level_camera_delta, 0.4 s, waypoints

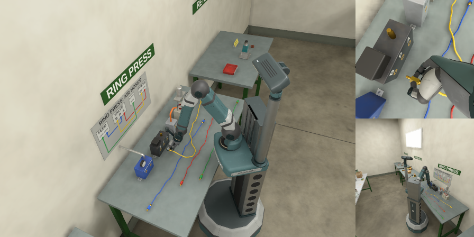R -164 1410 1136, -64 67 -39, 33 69 64, 3, tips 16 34 107, 18 58 108, 6 45 63. Base. Camera 1473, -5 70 72, 100 7 0

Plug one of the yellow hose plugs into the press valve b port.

R503517495499499499497t503513491i505480485m500500498 B500500500
